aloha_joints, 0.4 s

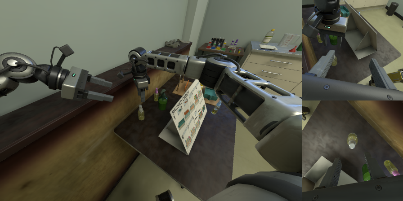R joints 86 22 -85 71 -94 92 137, 539 -116 183, 0 0 -100, 100 2 0, 50. L joints 81 45 -74 101 -58 54 -47, 453 21 311, 1 -85 -52, -100 2 -4, 75. Torso joints 396. Base. Head -19 41. Camera 120 -28 527, 71 -25 -66, -33 -95 0
[1.409, 0.784, -1.288, 1.769, -1.011, 0.934, -0.812, 0.68, 1.506, 0.391, -1.488, 1.233, -1.642, 1.606, 2.388, 0.45, 0.396, 0.000, 0.000, 0.000, -0.332, 0.720]

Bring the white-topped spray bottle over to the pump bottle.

[1.409, 0.785, -1.288, 1.769, -1.011, 0.934, -0.812, 0.68, 1.456, 0.354, -1.510, 1.196, -1.673, 1.551, 2.398, 0.45, 0.396, 0.000, 0.000, 0.000, -0.332, 0.720]
